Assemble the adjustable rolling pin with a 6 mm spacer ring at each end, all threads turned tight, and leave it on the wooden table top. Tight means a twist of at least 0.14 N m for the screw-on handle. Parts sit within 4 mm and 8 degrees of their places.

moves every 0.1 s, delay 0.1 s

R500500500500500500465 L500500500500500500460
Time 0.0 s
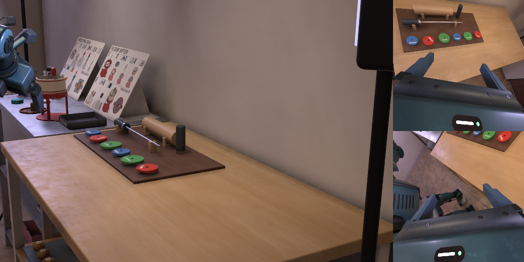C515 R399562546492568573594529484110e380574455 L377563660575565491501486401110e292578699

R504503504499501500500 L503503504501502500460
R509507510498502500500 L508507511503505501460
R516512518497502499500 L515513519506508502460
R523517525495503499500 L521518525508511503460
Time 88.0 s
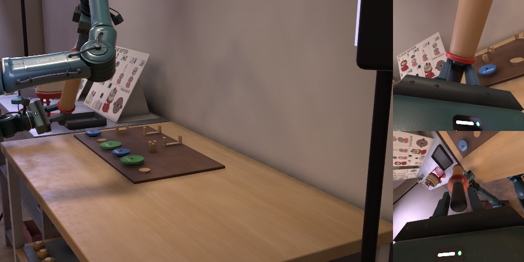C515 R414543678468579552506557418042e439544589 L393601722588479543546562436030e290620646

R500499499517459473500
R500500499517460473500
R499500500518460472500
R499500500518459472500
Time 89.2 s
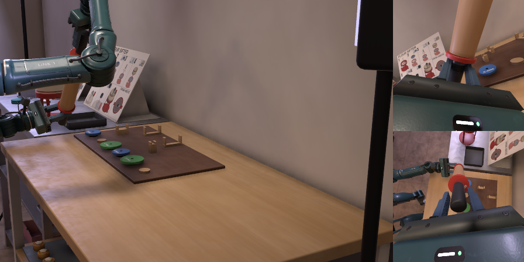C515 R414543678468579553564477573042e439548592 L393601722588479543546562436030e290620646

R500499499517459472500
R499499500517460473500
R500500500517461474500
R500500500515465477500
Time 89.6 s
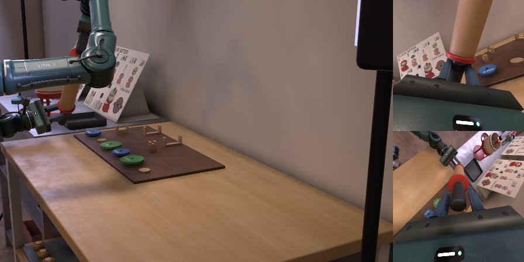C515 R414543678468579553496443582042e438549592 L393601722588479543546562436030e290620646

R499499500512472481500
R499500499507484489500
hold
hold
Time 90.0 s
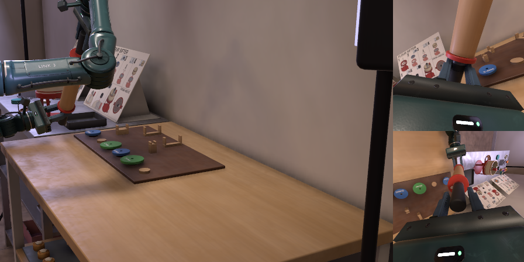C515 R414543678468579553450439561042e438549593 L393601722588479543546562436030e290620646

R500499500500500500476
hold
hold
hold
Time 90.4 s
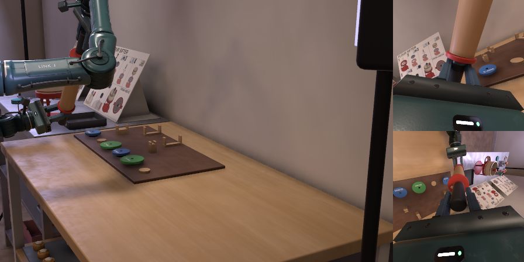C515 R414543678468579553449439561030e438549593 L393601722588479543546562436030e290620646

hold
hold
R500500500493517511500
R500500500486533522500
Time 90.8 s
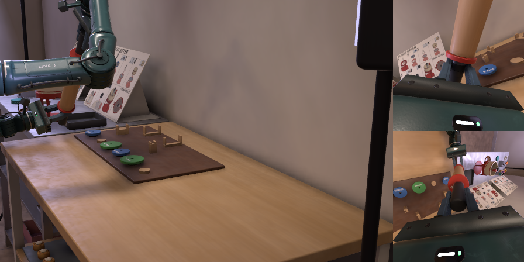C515 R414543678468579553449439561029e438549593 L393601722588479543546562436030e290620646

R500500500483539526500
R500500499483539526500
R500500499483540526500
R499500499483540526500
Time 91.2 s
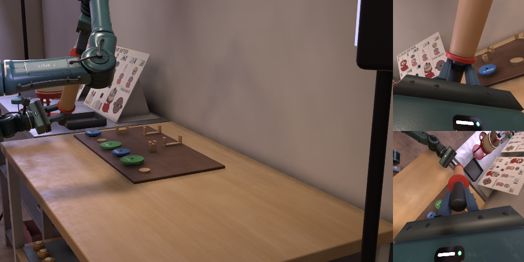C515 R414543678468578553520451585029e439549592 L393601722588479543546562436030e290620646

R500500500483540526500
R500500500482539526500
R501500500482539526500
R500500499483539525500
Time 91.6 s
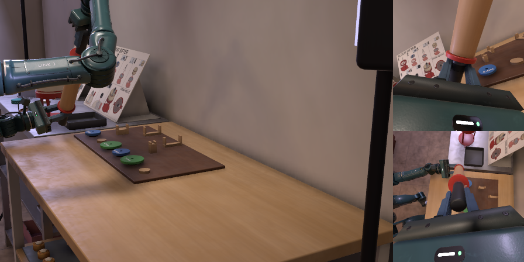C515 R414543678467578553578490562029e439548591 L393601722588480543546561436030e290620646

R500500499484535522500e501495495
R500500499486530519500
R500500499487528518500
R500500499488526517500
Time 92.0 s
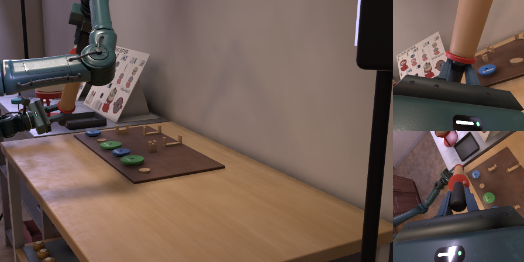C515 R414543678468578554595529515029e439547590 L393601722588480543546561436030e290621647

R500500499490520513500
R500500500502495496500 L500499500
hold
R500499499
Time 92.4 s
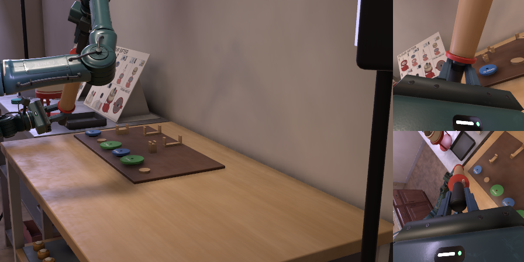C515 R414543678468578554593536503029e439547590 L393601722588479543546562436030e290621647

hold
hold
R499500499498504503500
R500500499496509506500
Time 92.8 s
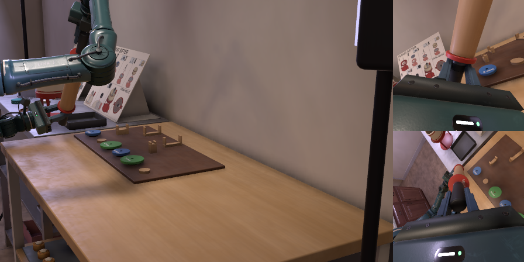C515 R414543678468578554593536503029e439547590 L393601722588479543546561436030e290621646

R500499500495511508500
R500499500496510507500
R499499499497506504500
R500499499499503502500
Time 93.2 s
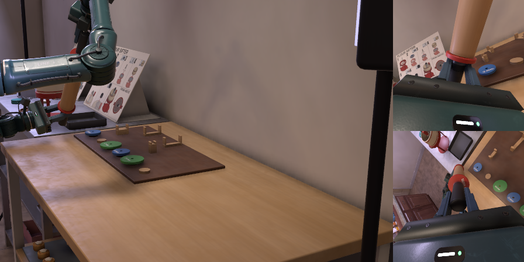C515 R414543678468578554589544488029e439547590 L393601722588480543545561435030e290620647

hold
hold
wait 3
R499498499
hold
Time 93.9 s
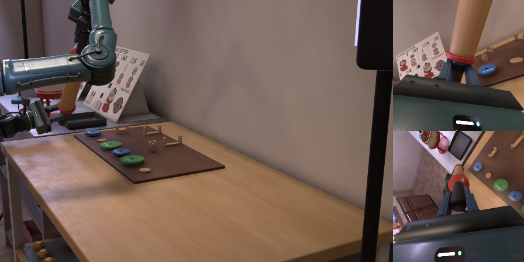C515 R414543678468578554588545487029e439547589 L393601722588480543545561435030e290620647

hold
hold
R500499499500500501517
hold
hold
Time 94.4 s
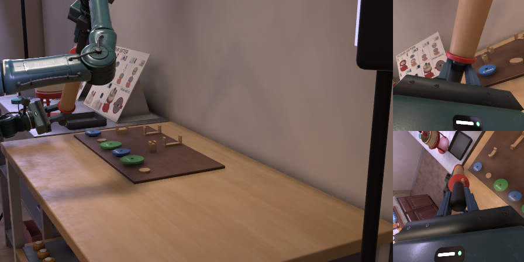C515 R414543678468578554588545487031e439546590 L393601722588479543546561435030e290620647

hold
R501498499500500500526
R504491493
R507481486
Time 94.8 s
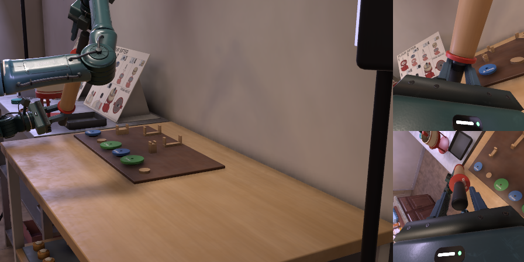C515 R414543678468578554588546487050e439546589 L393601722588479543546562436030e290621646

R512471478501500500500
R514468475503499499500
R506486483509497498500
R496510494515495497500 L500498499
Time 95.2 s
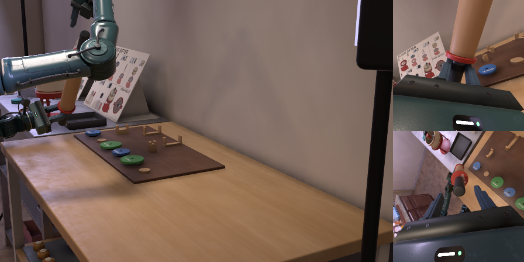C515 R418533671468577555588546488072e440542585 L393601722588479543546562436030e290621646

R491525501516494496500 L502498495496501497500
R489526503516495497500 L503497490493504496500
R488525503517495497500 L504495485490506494500
R489525503517496496500 L505494482488508493500
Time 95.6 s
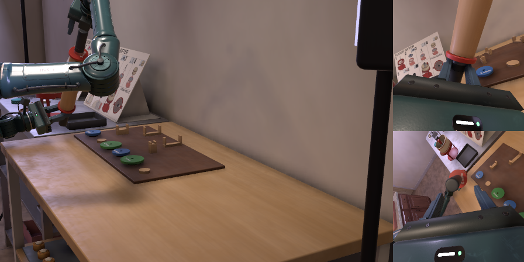C515 R416539669467564569591541505072e443552574 L393601720589479542545557432030e289621646

R489525504517497496500 L506494479487509492500
R489524504517497496500 L506494478487510492500
R490522503516498496500 L507494478487509493500
R491521503516500496500 L507494479486509494500
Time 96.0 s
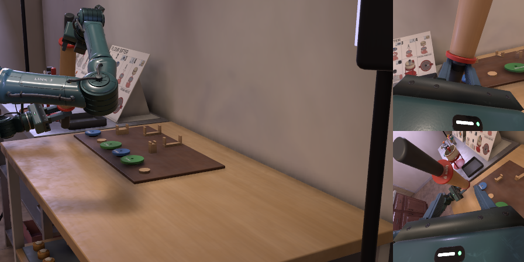C515 R411549670467550580593533518072e443561562 L395599712591478535541542419030e287622646

R491519503517501496500 L507494478486509495500
R491518503517502496500 L506493479487509494500
R491517503517503496500 L507494478487509495500
R491516503516503496500 L507495478486509495500
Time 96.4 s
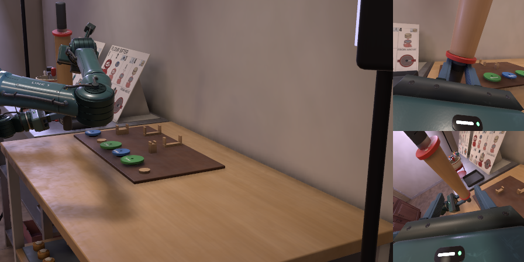C515 R407559672470528591595520525072e442565553 L398597701594476526531518406030e284622647

R490515503516503496500 L506494479486509496500
R489515502516502496500 L506493479487509496500
R490514501516502496500 L506494480488509497500
R493513501514503496500 L506494480488509497500
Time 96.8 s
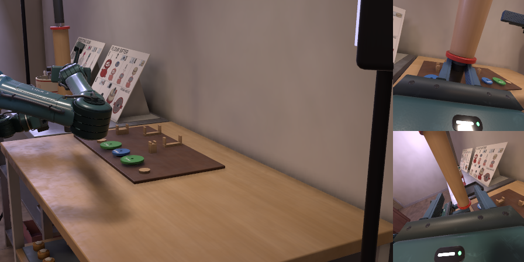C515 R403566674475507597597507524072e439574550 L401595692595476518518495402030e281622649

R496510501510503497500 L505496485491506498500
R498507501507502498500 L503497491495504499500
R499503501504501499500 L501497495498502499500
R499501500 L500497498
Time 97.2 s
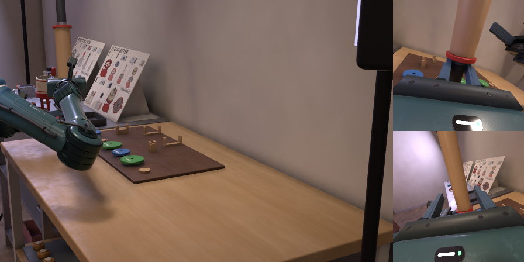C515 R400570674479492597598499521072e432590550 L403594686596476512508481402030e281621651

hold
hold
hold
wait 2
R498499508e497508510
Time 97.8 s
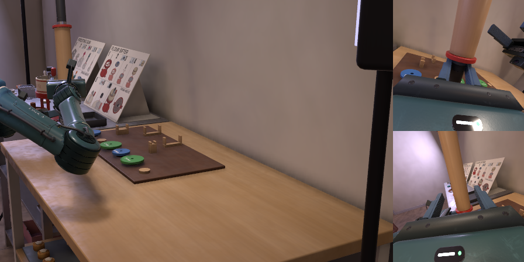C515 R400570674479491597598499521072e432592550 L403594685596476512507480402030e281621651

R496499516e494514520
R493499524e492516529
R492498528e492514533
R492498529e493510533
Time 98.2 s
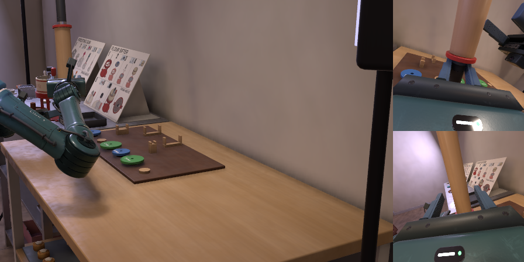C515 R399570681479491597598499521072e430596558 L403594685596476512507480402030e281621651

R493499526e494506530
R495498520e495504523
R497498514e497502516
R498499507e498501508
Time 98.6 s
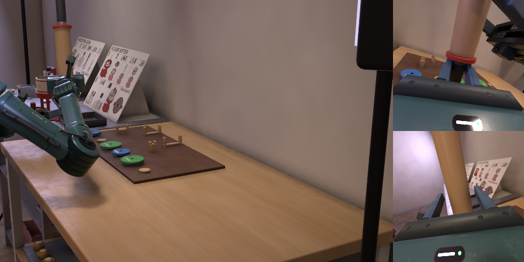C515 R396569691479491597598498521072e427600571 L403594685596476512507480402030e281621651

Re499500502
hold
R500500499500500500466
hold
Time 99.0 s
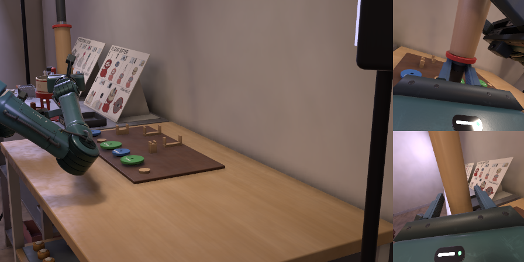C515 R396569694479491597598499521072e427600573 L403594685596476512507480402030e281621651

hold
hold
R500499500
hold
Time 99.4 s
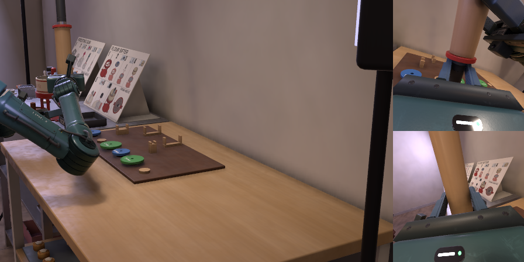C515 R396569694479491597598499521050e427600573 L403594685596476512507480402030e281621651

hold
hold
L500500499500500500526
hold
hold
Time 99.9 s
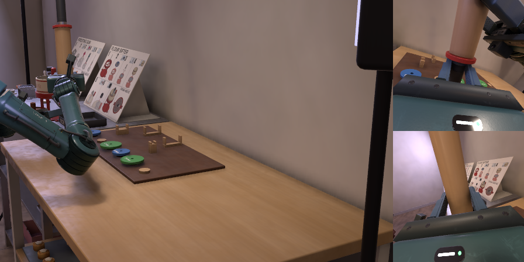C515 R396570694479492597598499521050e427600573 L403593685596476512507479402035e281621651

hold
hold
hold
L495501499
